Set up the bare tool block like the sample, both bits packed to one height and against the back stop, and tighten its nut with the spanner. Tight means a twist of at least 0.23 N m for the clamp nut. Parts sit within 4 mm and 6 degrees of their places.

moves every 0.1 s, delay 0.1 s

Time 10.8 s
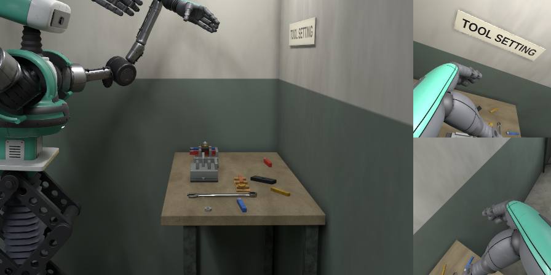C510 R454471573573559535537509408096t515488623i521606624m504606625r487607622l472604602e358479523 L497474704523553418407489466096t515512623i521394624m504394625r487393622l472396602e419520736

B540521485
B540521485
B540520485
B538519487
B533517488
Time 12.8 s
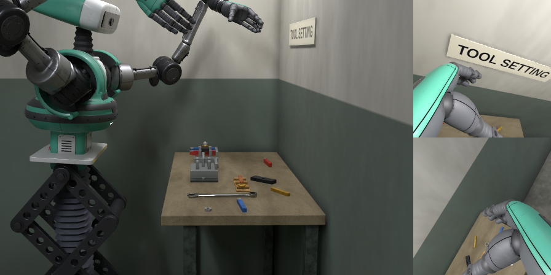C510 R482477596561542567546549426096t515488623i521606624m504606625r487607622l472604602e383486536 L532474712517553417404489474096t515512623i521394624m504394625r487393622l472396602e457520750

R503501533541483507500e516525481
R501493533546484508500e519528481
R501484529550485510500e521531482
R502475523554485512500e525533483
R506469514558486516500e528535485
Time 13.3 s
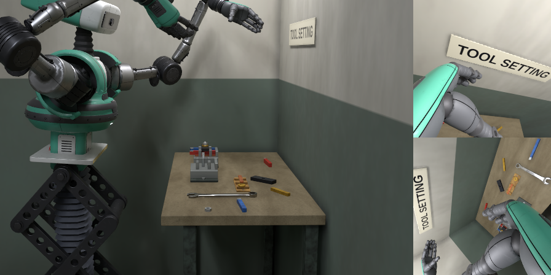C510 R482469613536477591544590505096t515488623i521606624m504606625r487607622l472604602e394501527 L532474712517553417404489474096t515512623i521394624m504394625r487393622l472396602e457520750

R512467504560488521500e531538487
R521471495560489526500e535538491
R531479488559490531500
R543493485557491537500e538539499
R551511489553491543500e540536503
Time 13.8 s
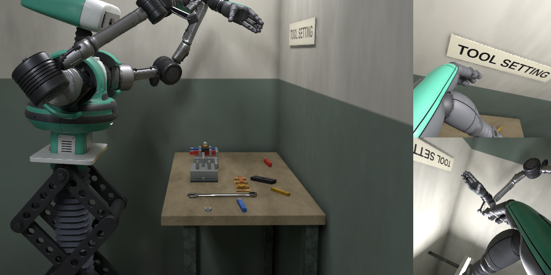C510 R495455608554425538494542591096t515488623i521606624m504606625r487607622l472604602e412520523 L532474712517553417404489474096t515512623i521394624m504394625r487393622l472396602e457520750

R557531499548491548500e540535507
R556550514542489552500
R549566532534487555500e541530516
R535577548526486556500e539526519
R521585557516487555500e536524521
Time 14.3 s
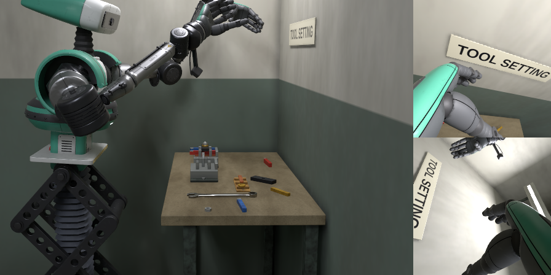C510 R524485618598488518478457587096t515488623i521606624m504606625r487607622l472604602e433537530 L532474712517553417404489474096t515512623i521394624m504394625r487393622l472396602e457520750

R508589556506490551500e532522522
R498588548496493544500e526518521
R496586529486496534500e517515516
R495579511480497526500e511512512
R491572503479497522500e507511509
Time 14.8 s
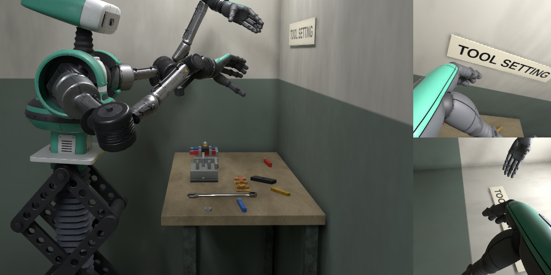C510 R524533638579558522503461592096t515488623i521606624m504606625r487607622l472604602e445546540 L532474712517553417404489474096t515512623i521394624m504394625r487393622l472396602e457520750

R485563501481496520500e507510510
R483553500483495517500e505509509
R482544500485494514500e505508508
R482535500487493512500e505506507
R485527499490494510500e504505506
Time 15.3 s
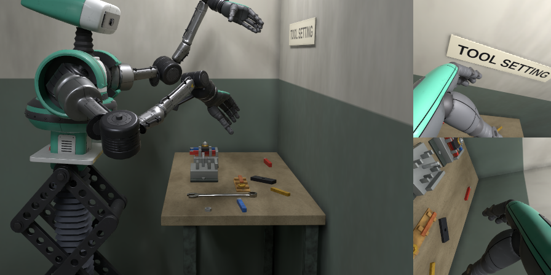C510 R515562638557582506501492600096t515488623i521606624m504606625r487607622l472604602e447551544 L532474712517553417404489474096t515512623i521394624m504394625r487393622l472396602e457520750

R489519498493496508500e503504505
R492512499495497505500
hold
R499500500
hold
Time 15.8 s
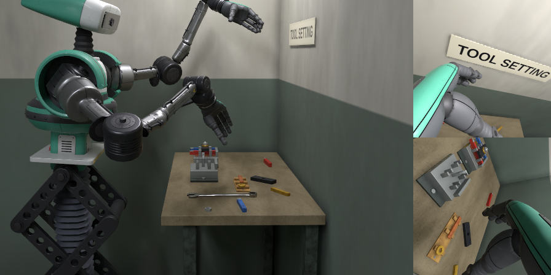C510 R511568637550587502496500600096t515488623i521606624m504606625r487607622l472604602e448552546 L532474712517553417404489474096t515512623i521394624m504394625r487393622l472396602e457520750

hold
Rm500499500
Ri498500500m500485500r500492501l500498501
Ri496500500m500453485r500462496l502480507
Ri495500500m501445465r502437471l505449498
Rm502458453r502446450l507438471
Ri498500500m502482464r502473451l505458452
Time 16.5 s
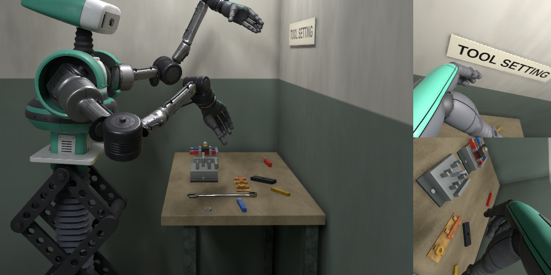C510 R511568637550586502496500600074t515488623i516605624m505549592r489545595l477553600e448552546 L532474712517553417404489474096t515512623i521394624m504394625r487393622l472396602e457520750

Rr501495473l502485463
hold
Rr500501497l501500497
R505503499500504500500t500505501i500495501l501501496 L499506499502503500500t500495501i500505501m500506500r500506500l500504502
R514508497500510499500t500511501i500489501 L497518498505508501500t500489501i500511501m500511500r500511500l500508504
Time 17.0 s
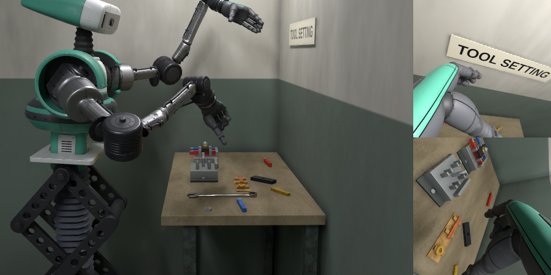C510 R512569637550586501499500600070t515489623i516604624m506543575r490540567l479538562e448552546 L532475712516554417404489475096t515511623i521396625m504395625r487394622l472397603e457520750

R522513496500514499500t500512501i500489501l500501498 L495527498508513501500t500489501i500512501m500512500r500512500l500508504
R526516495500517498500t500511499i500488496 L494532498510515500500t500488500i500512500m500512500r500512500
R528517495499518498500t500511494i500487488 L493533497510516499500t500488500i500511500m500512500r500512500l501506503
R528517495499518498500t500512486i500486483 L493533497510516498500t500488500i500511500m500512500r500512500l501510503
R528517495499518498500t501511484i501489487 L493533497510516498500t500487500i500511500m500512500r500512500l500514502
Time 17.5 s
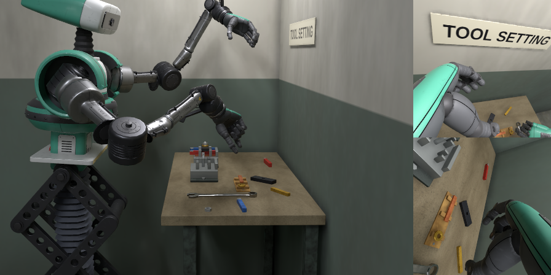C510 R526577634550585485528500596038t516509619i516581614m506543575r490541566l479539560e451556551 L528492711495567426400492499062t515492624i521415626m504415625r488415622l473409608e456527751

R527517494499518498500t501509488i501490494 L493533496510516497500t500494500i500506500m500507500r500507500l500511501
R527517494499518498500t501511494i501490499 L493533496510516496500t500490499i500505499m500502499r500505500l500507500
R528518495499518497500t501510498i501495500 L493533496509516495500t500501500i500502500m500502500r500502500l500501500
R528518495498519497500t501510500i501495500 L492532496508517495500t500497500i500504500m500504500r500503500l500503500
R528518495498519498500t499499499i500497498m500500499l500500499 L492532496508516494500t500492499i500505500m500503500l500503500
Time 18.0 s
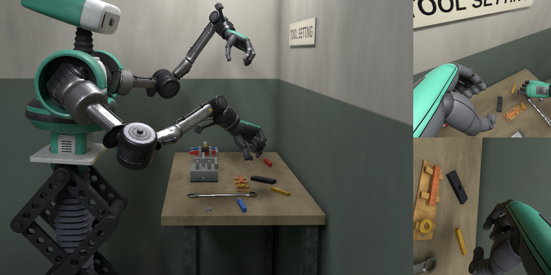C510 R540586631545583468559500581017t517525607i517569608m506543575r490541566l479539560e455561561 L524511709481580443404497528045t515483624i521424625m504423625r488423622l473420609e455535752

R528518495498518498500t500505498i502490496m500500497r500500498l500500498 L492531496508516493500t502475495i500513498m500506499r500502500
R527518495498518498500t500498500i500498500m500500499r501500500l501500500 L492531497507516493500t500499500i500501500m500501500
R525518495499517498500t501502500m500500501 L492531497506516493500t499507501i500497500
R521517496499515498500i499501501r500500501l500500501 L492532497506516492500
R514513498499511499500t500509497i501492497m500500499r500500498l500501498 L492532496505516492500
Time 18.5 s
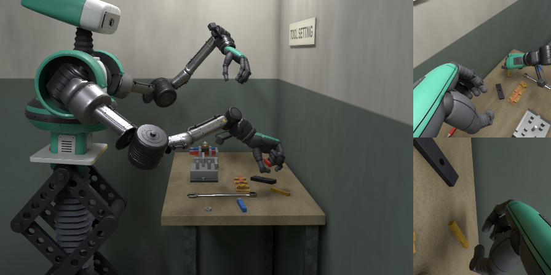C510 R554596628534582453581500559013t517526606i518565607m506543574r490541566l479539560e460564575 L519528708478589460417504555037t515479624i521427625m504426625r488425622l473423609e451544753

R506506499499505499500t500501500i500501500m500500501r499500500l500501500 L492531496504516492500
Rt500500501l500500501 L492531496504517491500
Rm500500501r500500501l500499501 L491530496503517491500
L491530497502516491500
L492531498502516490500
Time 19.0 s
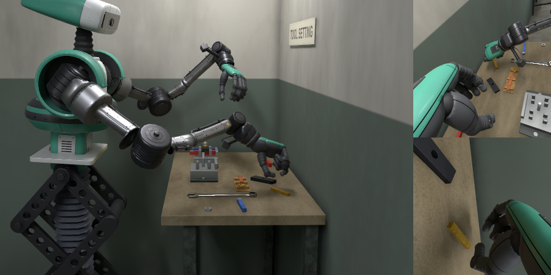C510 R555597627532581451584500555011t517528607i518565607m506543574r490540566l478539560e461564577 L515545706483595473438512578039t515480624i521426625m504426625r488425622l473423609e446553754

L492531498501516490500
L492530498500516491500
L492530498500517491500
L492530498499517491500
L492530498499516491500
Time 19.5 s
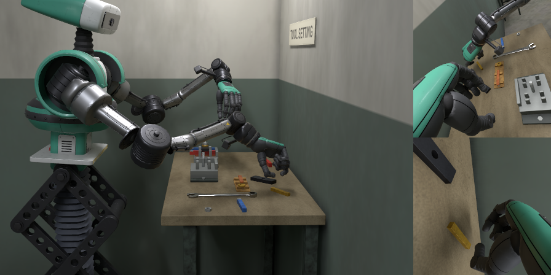C510 R555597627532581451583500555011t517528607i518565607m506543574r490541566l478539559e461564577 L512562706493597477468520593039t515480624i521426625m504426625r488425622l473423609e440562754

L492530498498516491500
L493528498497516491500
L494525499497514492500
L496518499498510495500
L498509499
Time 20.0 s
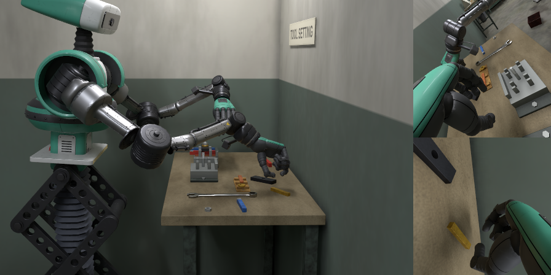C510 R555597627532581451583500555011t517528607i518565607m506543574r490541566l478539559e461564577 L509576705501597474495526596039t515480624i521426625m504426625r488425622l473423609e435567752

hold
hold
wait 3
L500499501
hold
hold
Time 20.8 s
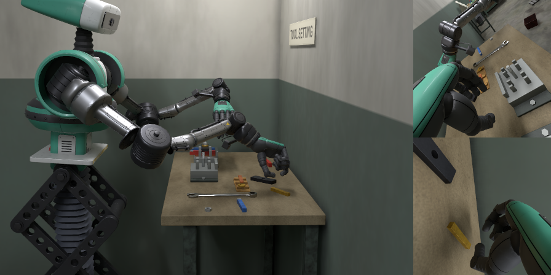C510 R555597627532581451583500555011t517528607i518565607m506543574r490541566l478539559e461564577 L509576705501597474496526596039t515480624i521426625m504426625r488425622l473423609e435568752

L500499500500501500500
hold
R500501500
R500509499
R501519499500501500500
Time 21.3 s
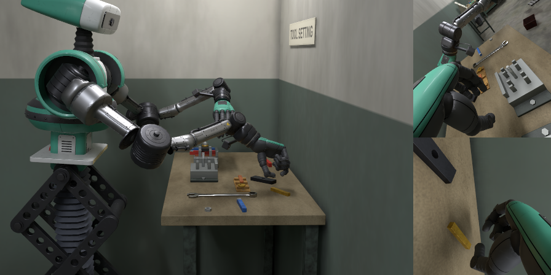C510 R555599627532581451583500555011t517528607i518565607m506543574r490541566l478539559e461565577 L509576705501597474497526596039t515480624i521426625m504426625r488425622l473423609e436567752

R501523499
R500521500
R500517500
R499513500
R499509500
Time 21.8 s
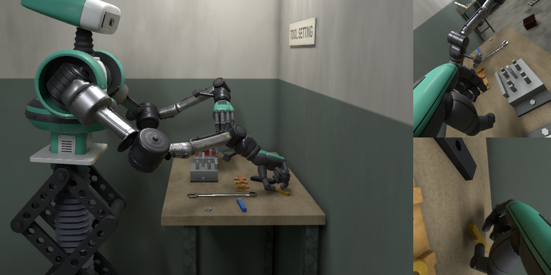C510 R556609627532581451584500554011t517528607i518565607m506543574r490541566l478539559e459568579 L509576705501597474497526596039t515480624i521426625m504426625r488425622l473423609e436567752

R500507500
R500505500
hold
Ri500501501
hold
Ri500501502
R498502500
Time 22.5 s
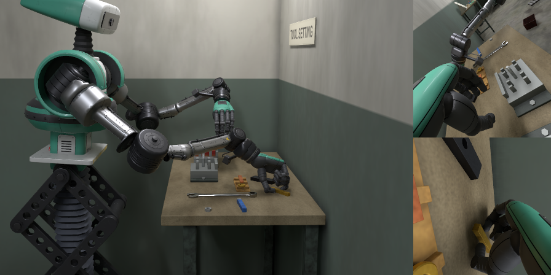C510 R556610627532581451584499554011t517529606i518565607m506543574r490541566l478539559e459568579 L508576705501597474497526596039t515480624i521426625m504426625r488425622l473423609e436567752

R496501501t501499501
R497501501500499501500
R498501500i500500501
hold
Rt500501500 L500500500
Rt500503500i501496500
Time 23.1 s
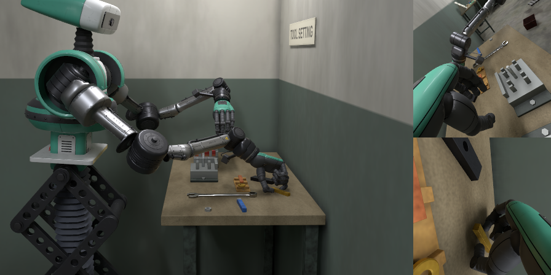C510 R555610627532581451583500555012t518528607i517567609m506543574r490541566l478539559e458568578 L509576705501597474497526596039t515480624i521426625m504426625r488425622l473423609e436567752

Rt500505499i501494499
Ri501494499
Rt500503500i501494500
Ri501495500
Rt500501500i501495500
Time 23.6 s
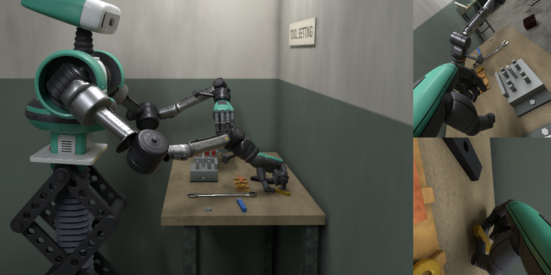C510 R555610628532581451583500555003t518533607i518560608m506543574r490541566l478539559e458568578 L509576705501597474497526596039t515480624i521426625m504426625r488425622l473423609e436567752

R499502499t500502500i500495500
Rt500499499i500499499
Rt501505497i501495497m500500498r500500499l500501499
Rt501511494i502490494m500500497r500500497l501500497
Rt502515492i503487492m500500497l501501497
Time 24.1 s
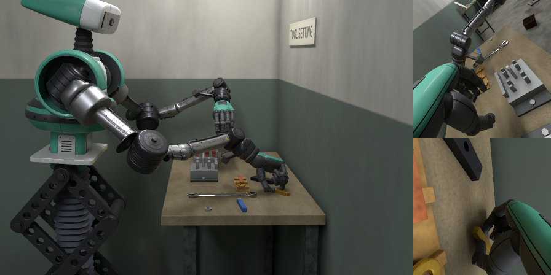C510 R555610627532581451583500555001t518534606i519557607m506543573r490541565l478539558e458568578 L509576705501597474497526596039t515480624i521426625m504426625r488425622l473423609e436567752

Rt501513493m500500497r500500497
Rt501514493i503485492m500500497r500500497l501501498
Rm500500497l500500498
Rm500500497r500500497l500500498
hold
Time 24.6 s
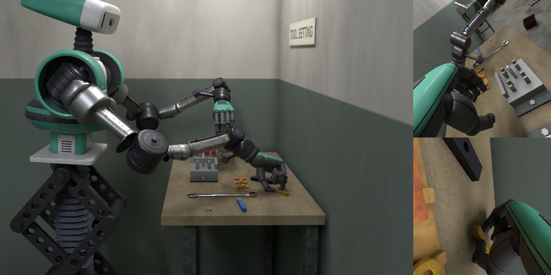C510 R555610628532581451583500555001t518535606i519557608m507543568r490540560l479540555e458568578 L509576705501597474497526596039t515480624i521426625m504426625r488425622l473423609e436567752

Rt501514492i503485491m500500497r500501497l500501498
R500501499
R500500499m500500497r500501498l500501498
R500497499
R500493499m500501498r499501498l500501498
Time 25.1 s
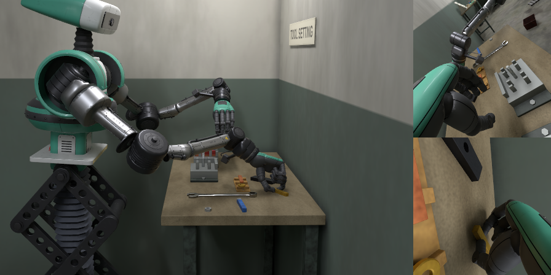C510 R555610627532581451583500555001t518534606i518557608m507543564r490541557l478541552e459568578 L509576705501597474497526596039t515480624i521426625m504426625r488425622l473423609e436567752

R499485500500498500500t500510495i502489493
R496477502500494500500t500506497i502493496m500501499e502491489
R490469507500491500500m500501499r500501499e501490485
R484465513500489500500t500507496i502491494e501491486
R478467519500488500500t500509495i501490493r500501500
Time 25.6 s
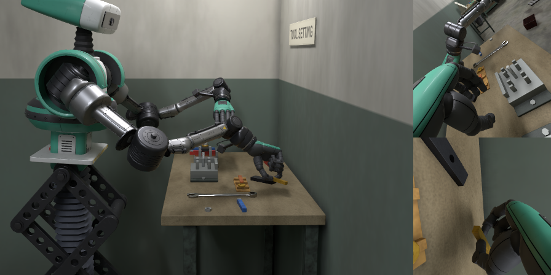C510 R551597630538581455576500565002t518534606i519557608m507545562r490543555l478542551e459565573 L509576705501597474497526596039t515480624i521426625m504426625r488425622l473423609e436567752

R474470523500487500500t501510495i502489493
R471475525500487500500t501512494i503487492
R469480527500487501500t501514493i502486491
R467484528500487501500t501514492i499486490
R467487529500487500500
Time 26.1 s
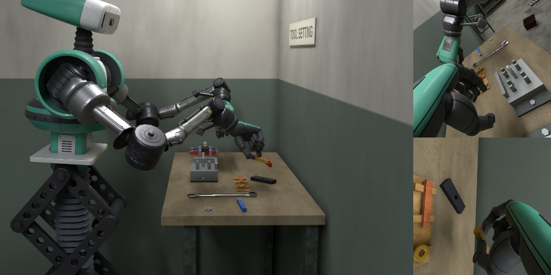C510 R535584644548581466559500581002t517534606i519557608m507545562r490543556l478542551e458563569 L509576705501597474497526596039t515480624i521426625m504426625r488425622l473423609e436567752

R466490529500487500500t503514492
R466492530500488501500
R466494530500488501500
R466495530500487500500
R465497530501487500500
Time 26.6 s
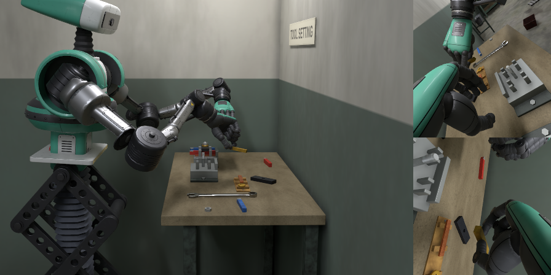C510 R517580660555581477538500593002t517534606i519557608m507545562r490543556l478542551e458565572 L509576705501597474497526596039t515480624i521426625m504426625r488425622l473423609e436567752

R465500529501487501500
R466502529500487501500e502502509
R466503530500487500500e502502510
R467507530500487500500
R467511529500487500500
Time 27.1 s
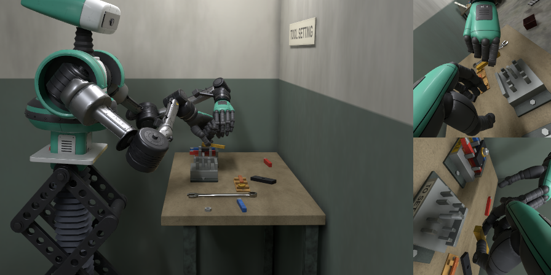C510 R499582676558581491515500599002t517534606i519557608m507545562r490543556l478542551e459567577 L509576705501597474497526596039t515480624i521426625m504426625r488425622l473423609e436567752

R470515525500488500500
R474519521501489500500
R483519514501492501500
R492515507500495501500
R497509502500498500500
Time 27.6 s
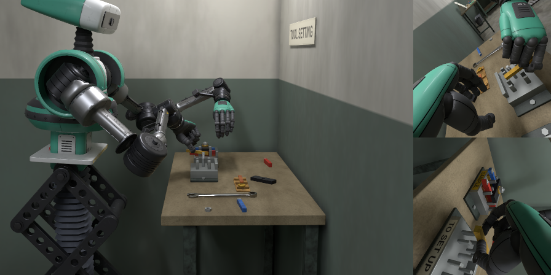C510 R488591686558581501498500600002t517534606i519557608m507545562r490543556l478542551e456571580 L509576705501597474497526596039t515480624i521426625m504426625r488425622l473423609e436567752

hold
hold
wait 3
R501498500
hold
hold
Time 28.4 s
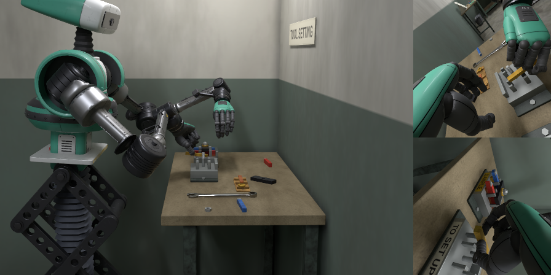C510 R488592686559581502497500600002t517534606i519557608m507545562r490543556l478542551e456571580 L509576705501597474497526596039t515480624i521426625m504426625r488425622l473423609e435567752

hold
R500501500501500497500
R499502501502499495500
R499503501502499495500
R499502500502499495500
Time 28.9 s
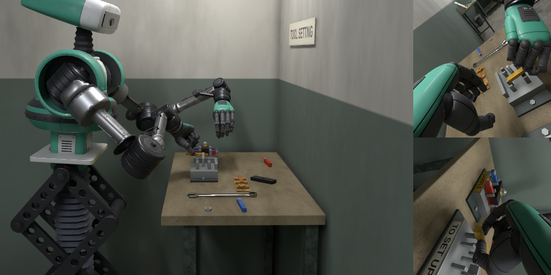C510 R488592686563578504497498600002t517534606i519557608m507545562r490543556l478542551e455572579 L509576705501597474497526596039t515480624i521426625m504426625r488425622l473423609e435567752

R499501500
hold
Rt503514493i503485489
R500500500
hold
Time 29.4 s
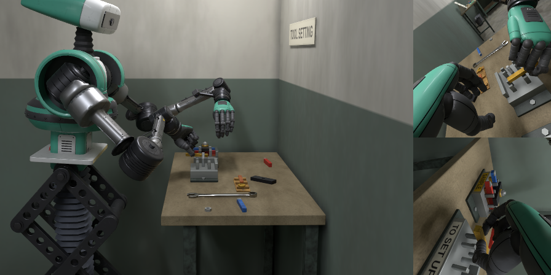C510 R488593687565576505496497600002t518534607i518556608m507545562r490543556l478542551e454573578 L509576705501597474497526596039t515480624i521426625m504426625r488425622l473423609e435567752

hold
R500499499500497498500
R500500499500495497500
R500502499
R500504500
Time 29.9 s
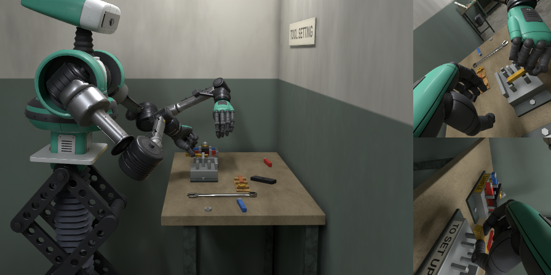C510 R488593686567574508491497600002t519534607i518556608m507545562r490543556l478542551e454572576 L509576705501597474497526596039t515480624i521426625m504426625r488425622l473423609e435567752

R500505500
R500504500
hold
hold
hold
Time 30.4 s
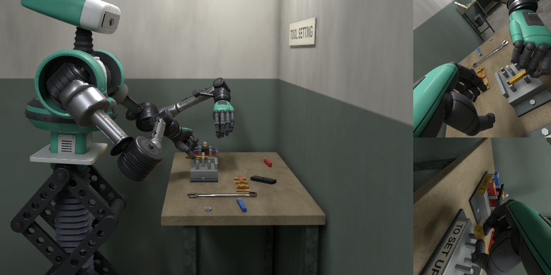C510 R488595686566574508491497600002t519534607i519556608m507545562r490543556l478542551e454573576 L509576705501597474497526596039t515480624i521426625m504426625r488425622l473423609e435567752

R499504500
R499508500499500499500
R500509500498500499500
R500508500
R499508500499500500500
R499508500t501511494i502491496
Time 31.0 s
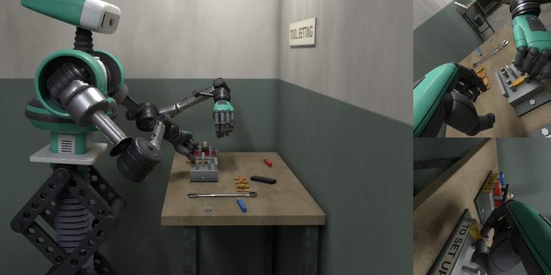C510 R488599687567574507491499600000t519540604i520551604m507545562r490543556l478542551e453574577 L509576705501597474497526596039t515480624i521426625m504426625r488425622l473423609e436567752

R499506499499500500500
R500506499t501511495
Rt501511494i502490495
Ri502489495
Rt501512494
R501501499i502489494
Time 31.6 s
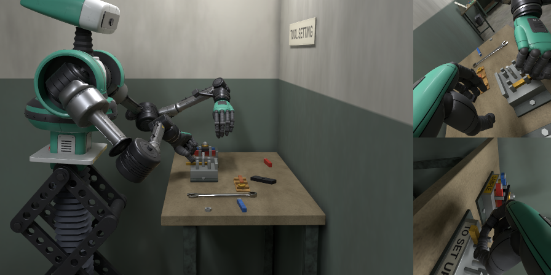C510 R488599687568573507491499600000t518540604i520550605m507545562r490543556l478542551e453574577 L508576705501597474497526596039t515480624i521426625m504426625r488425622l473423609e435567752

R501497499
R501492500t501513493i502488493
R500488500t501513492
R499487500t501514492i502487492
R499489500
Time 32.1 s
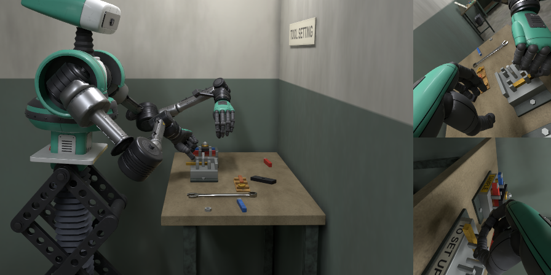C510 R488595686567574506491500600000t518540606i520550606m507545562r490543556l478542551e454573577 L509576705501597474497526596039t515480624i521426625m504426625r488425622l473423609e436567752

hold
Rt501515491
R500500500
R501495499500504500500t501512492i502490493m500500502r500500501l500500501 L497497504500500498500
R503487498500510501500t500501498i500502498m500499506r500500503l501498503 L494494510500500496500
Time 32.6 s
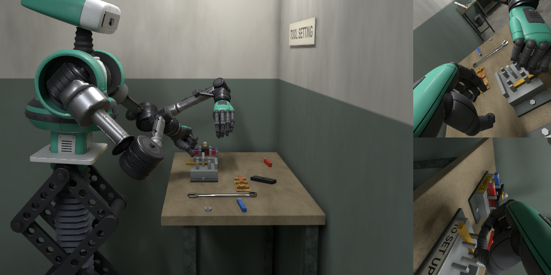C510 R488593686567574505494500600000t518541606i520550607m507545562r490543556l478542551e454573578 L508576705502597474497526596039t515480624i521426625m504426625r488425622l473423609e435567753

R506482497500515501500t499490500i498514501m500499507r500498508l501497505 L488493521500500493500
R511482494500518501500t499486502i498517501r500498508l501498507 L482493532500500489500
R515485491500519501500r500498506 L478495539500500487500
R517487488500519501500t500494500m500500505r500499503 L478498540500501487500
R519490486500520501500i500501500l500500502 L481502534500501489500
